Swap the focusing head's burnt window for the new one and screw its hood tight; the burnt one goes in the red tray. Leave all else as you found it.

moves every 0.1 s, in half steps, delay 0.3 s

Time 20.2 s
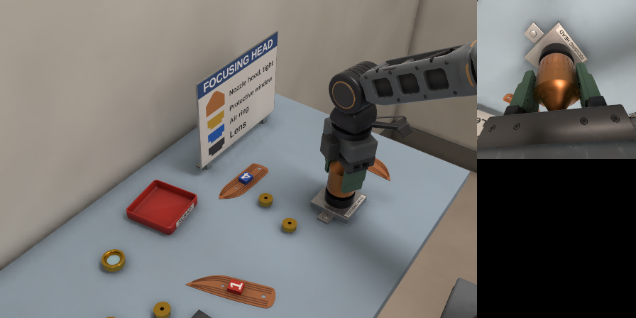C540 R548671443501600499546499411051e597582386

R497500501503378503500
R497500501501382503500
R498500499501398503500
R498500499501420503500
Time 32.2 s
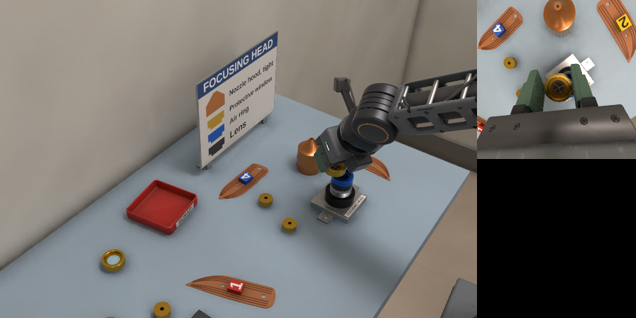C540 R539662446479585548592500539039e608580374

R386516488503480503500
R386516488503480505500
R386514488503482505500
R385514490503482503500
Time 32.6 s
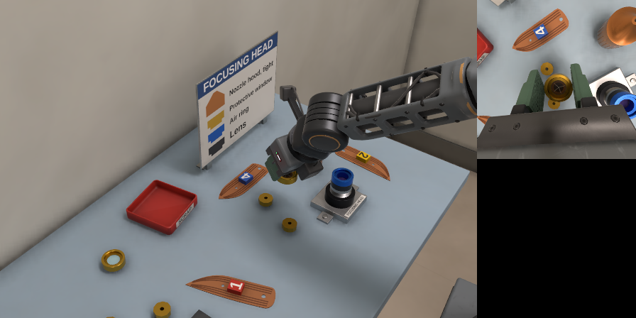C540 R516665444473585546586500551039e594582382

R385514490503482503500
R386516488505482504500
R390514489505482504500
R396512489505482504500
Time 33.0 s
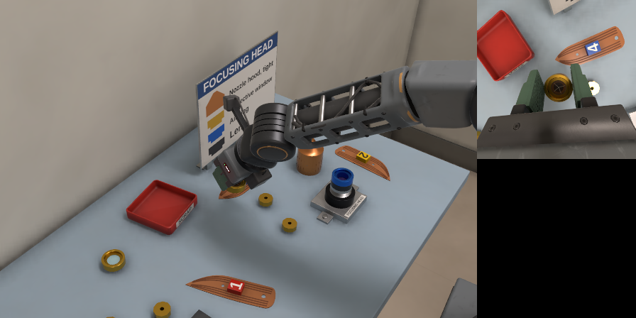C540 R492669442465583544579501562039e578588387

R420508493503486503500
R447506495503492503500
R475502498501496503500
R492500499
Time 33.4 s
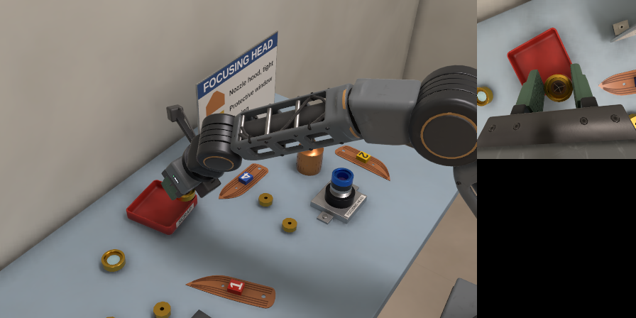C540 R469672440459581541570500571039e563598390

hold
hold
R501512504
R502524507
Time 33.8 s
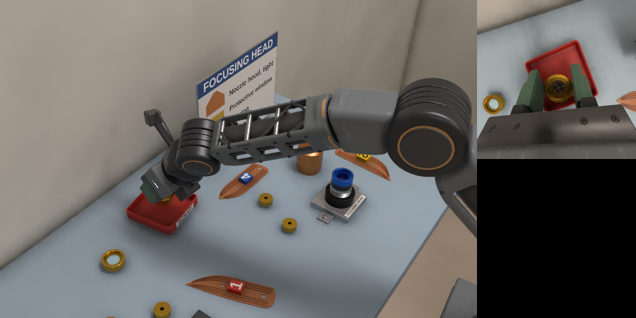C540 R462673439456580540567500574039e559602391

R500534506
R499534502
R500528500
R500518500500500500513
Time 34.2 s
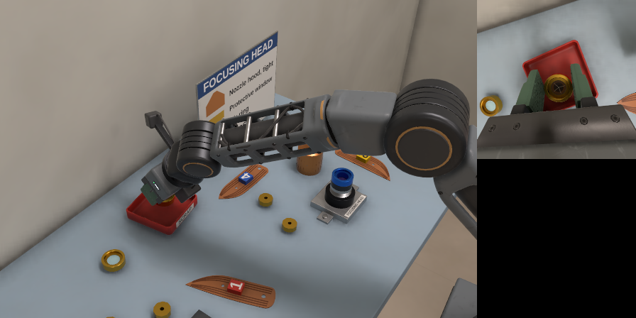C540 R462674439456580540567500574039e558603391

hold
hold
hold
hold
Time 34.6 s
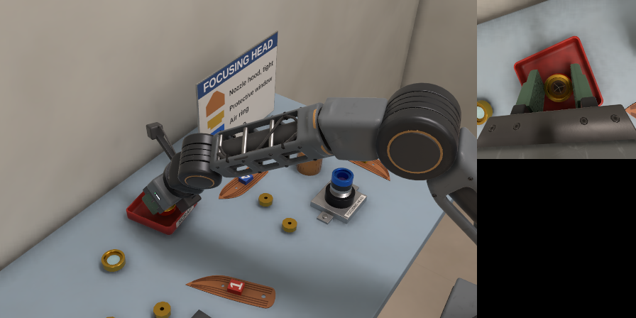C540 R462681440456580540567500574039e556604392

hold
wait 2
R506478496
R507458485500498500512
R493456456500492500500
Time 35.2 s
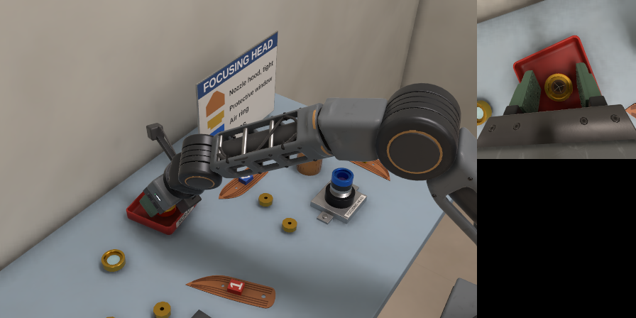C540 R462681440456580540567500574052e556604392

R472474426499486497500
R457492406497484495500
R454502401497482497500
R454506403499482497500
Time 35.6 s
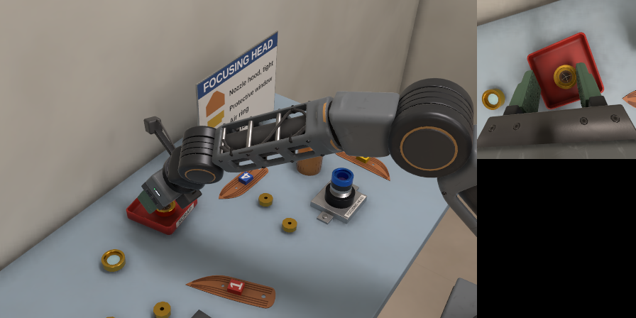C540 R461674434455580539565500576052e559601390

R456506408499482497500
R466504430498486499500
R479502455498492499500
R490500480498496499500
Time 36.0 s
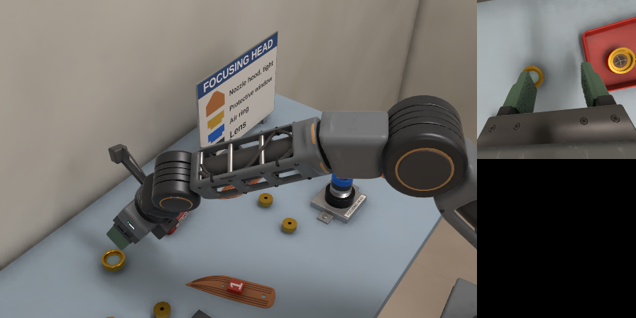C540 R452674413452582532554499584064e555603383

R496502492
R500500500
hold
R499500502500500500488
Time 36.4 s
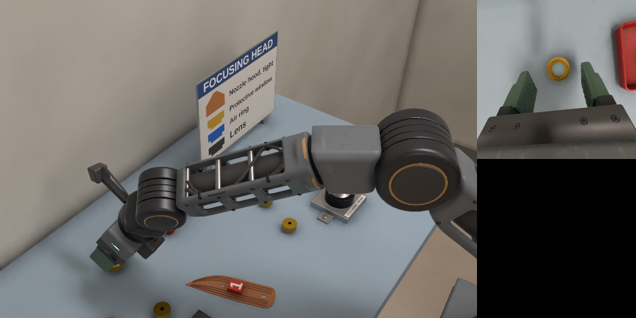C540 R448675405451583528550500587064e552606379

R494508504
R489518507
R483528513
R480536517
R481530513501500503500
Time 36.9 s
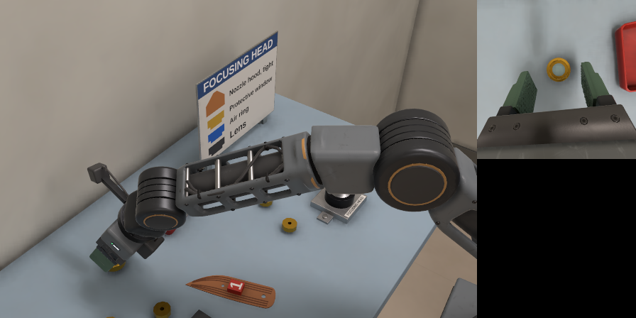C540 R447676405451583528550500587064e551606380

R489518509
R495506503
R499502502
hold
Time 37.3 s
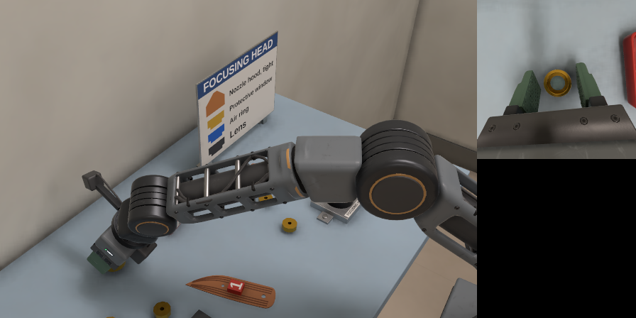C540 R443682408451583528549500587052e547612381

R500500500500500500460
R500500500500500500460
R500500500500500500460
hold
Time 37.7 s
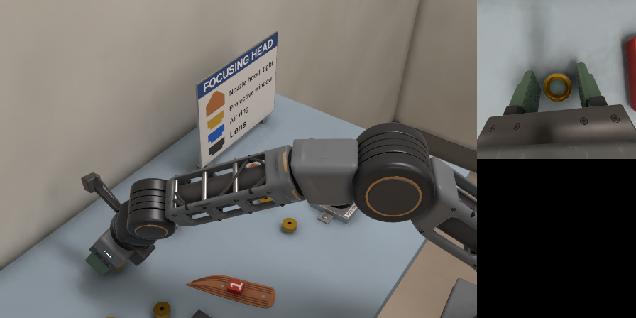C540 R443683408450582528549500587052e547612381

hold
R500500500500500500460
R500500500500500500490
R500500500500500500490
R500500500500500500490
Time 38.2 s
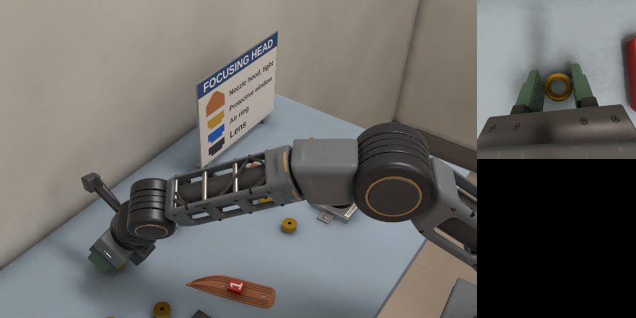C540 R443683408450582528549500587039e547612381

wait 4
R508478502
R521458507498504499500
R555456518499510497500
R587470529499516497500
R605476534497520497500
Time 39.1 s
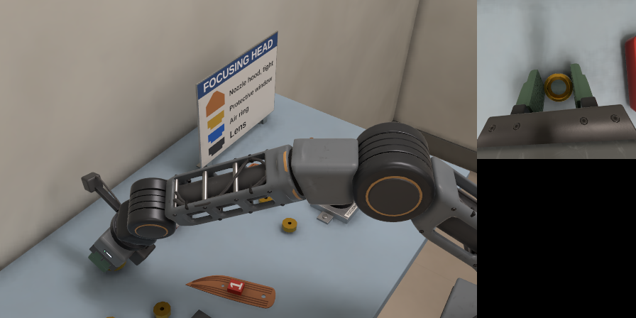C540 R443682408451582528549500587039e547612381

R608478537497520497500
R606482537499520496500
R606480535499520497500
R606480535499520497500
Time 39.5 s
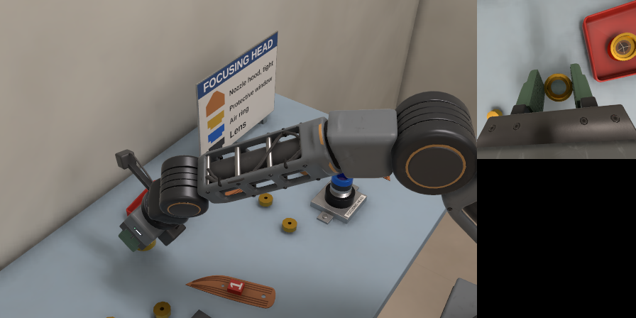C540 R459674413454583532558501581039e559599382

R608480537499522497500
R608480537501522498500
R608478537501522498500
R608478535501520498500
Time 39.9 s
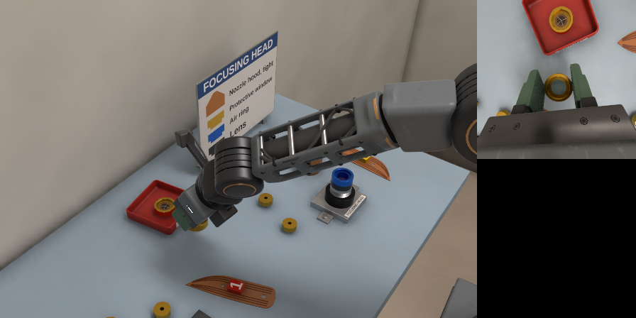C540 R481670421460584537569501572039e574589382

R608480535501520498500
R608480537500522500500
R606478537502522501500
R606478537503520499500
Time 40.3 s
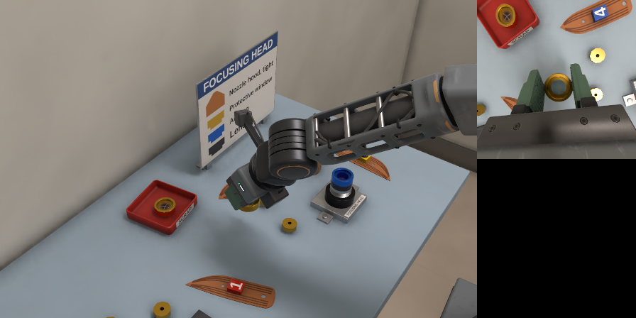C540 R504665428467584543579500561039e591583379

R608478537503520499500
R604478536502520501500
R597482532504518501500
R570494523502514501500
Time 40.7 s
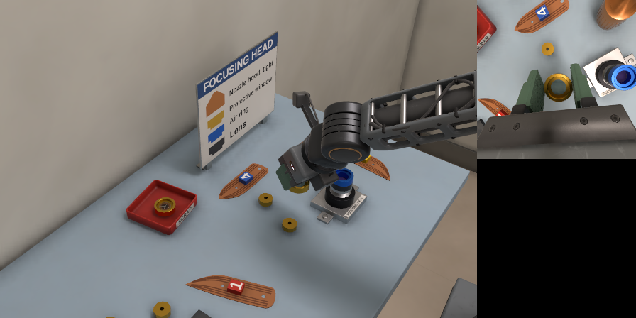C540 R526661435473584548587500549039e606580374

R541504516502510501500
R516506507
hold
hold
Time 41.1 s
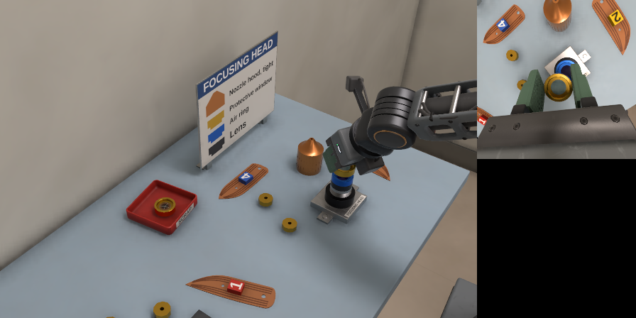C540 R546657441478583552593501538039e616580366

hold
R498508508
R495516515
R491520520
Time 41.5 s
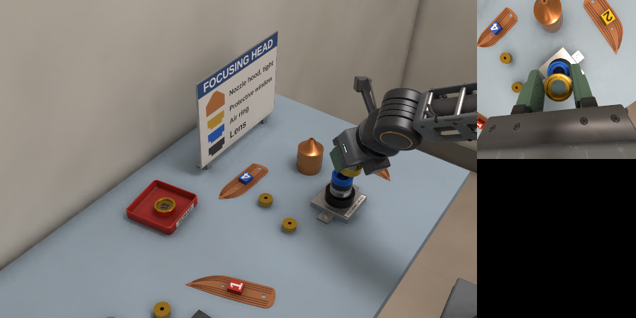C540 R548658442479582553593500536039e617581366

R491520520
R494518513
R498516506
R500512500
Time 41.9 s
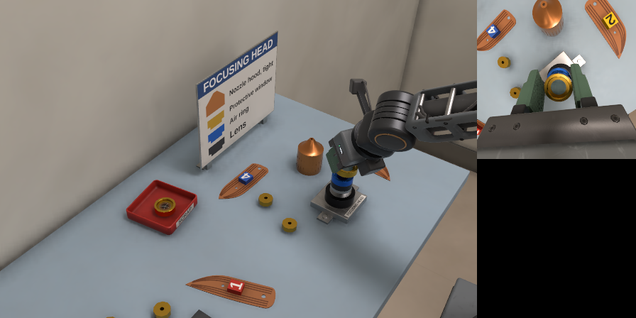C540 R547661445480582553593500536039e614580368

R500510500
R500506500
hold
hold
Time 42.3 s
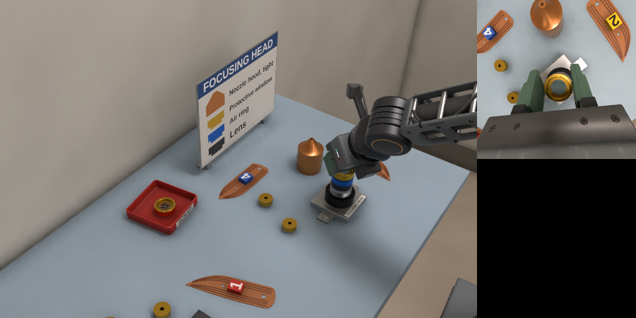C540 R546665447479582553593500536039e611580371

R500504500498500499517
hold
hold
R500500500500500500500
hold
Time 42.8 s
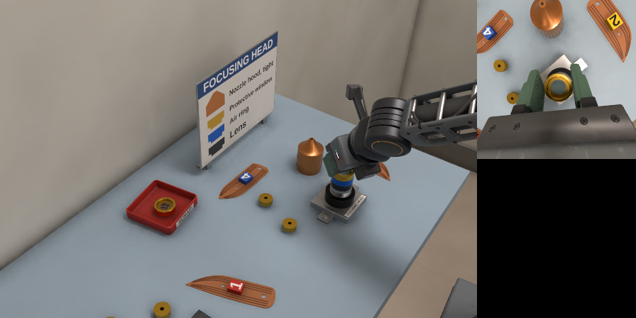C540 R546665447479582553593500536039e611580371

hold
R499488502
R499468504498500499500
R492462518487500494522
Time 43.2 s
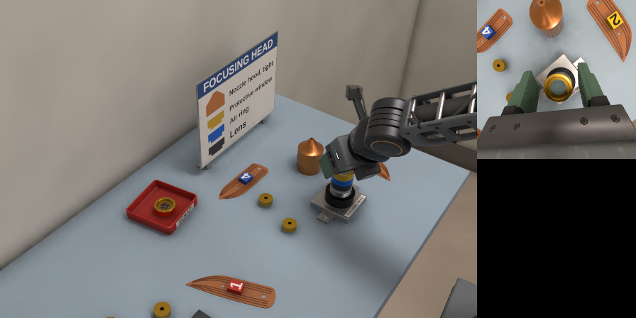C540 R546665447480583553593500536056e611580371

R482478542471500486500
R471498562459500483500
R468510567455500483500
R471512564455498483500
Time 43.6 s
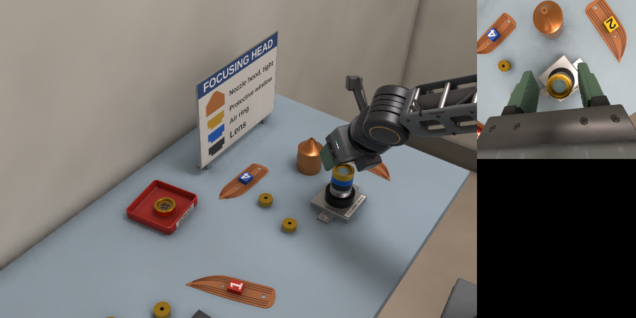C540 R546661447480583552593500536056e611580371

R471514562457498484500
R476510553464500486500
R483506539474500489500
R491502520485500493500
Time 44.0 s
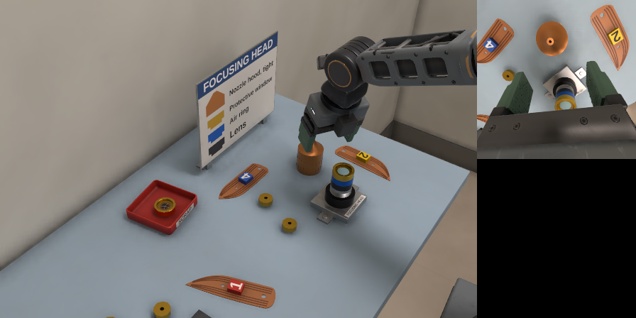C540 R540661460491597524593500536077e595583389

R496500507
hold
hold
hold
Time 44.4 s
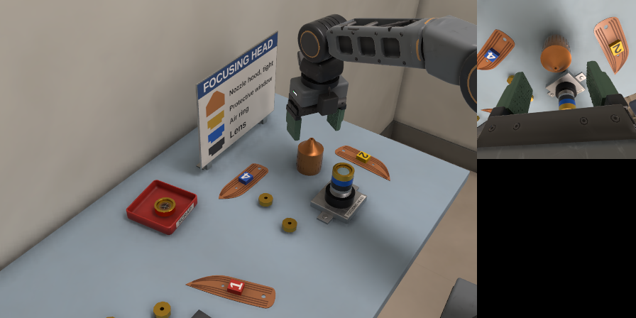C540 R536663470500600501593500536078e585591404

R500520500500500500490
R501544498502500501484
R500570500
R500580500
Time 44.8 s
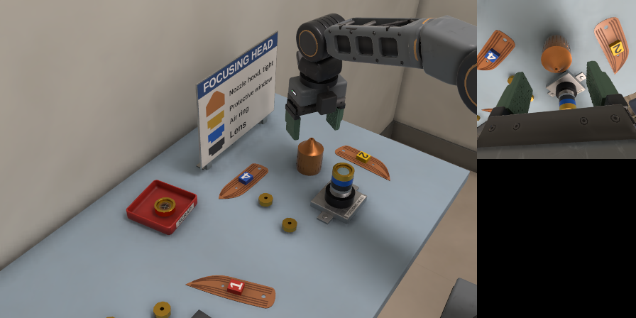C540 R536663470501600500593499536078e585591404

R500568500
R500544500
R500520500
hold
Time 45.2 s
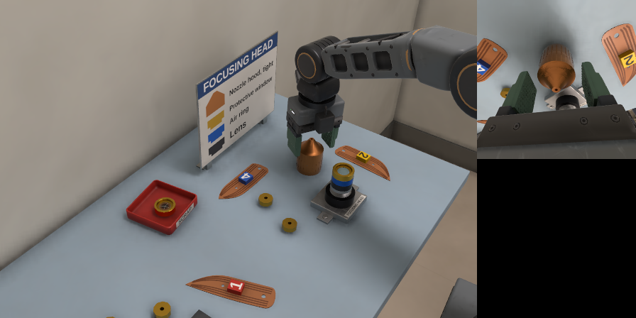C540 R536675470500600500593499536062e583593406

hold
R500498500499500502460
R500498500499500502460
R500500500500500500460
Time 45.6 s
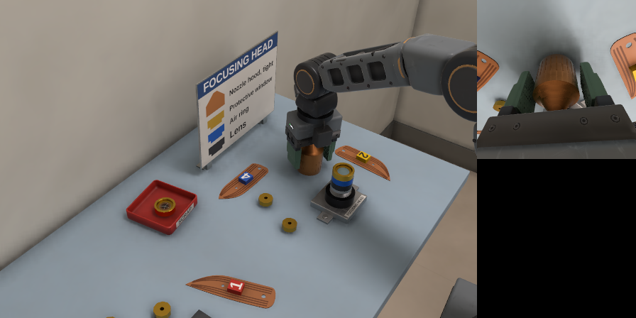C540 R536682470500600500593499536062e582594408

R500500500
hold
R500500500500500500460
R500500500500500500490
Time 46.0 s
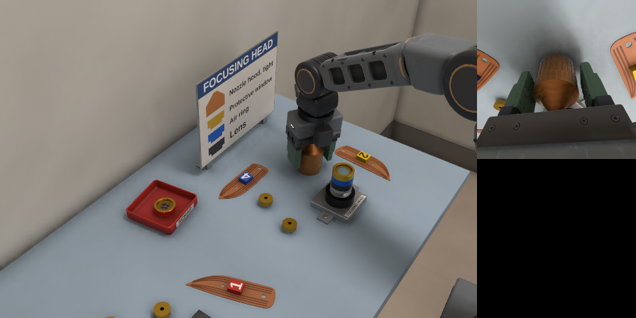C540 R536681470500600500593500536062e582594408

R500500500500500500490
R500500500500500500490
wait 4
R500476500
R501450498
R501420498
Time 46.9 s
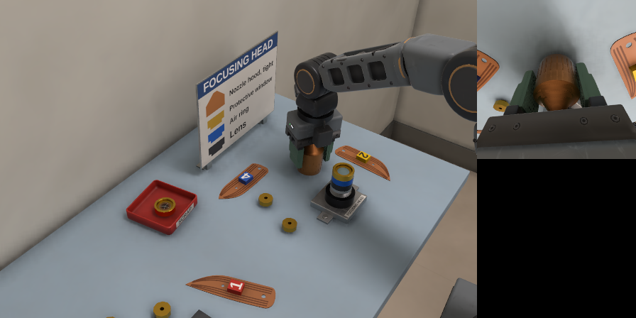C540 R536682470500600500593500536052e582594408

R504404495
R509400478500498500500
R518410458500494500500
R531440432498488499500
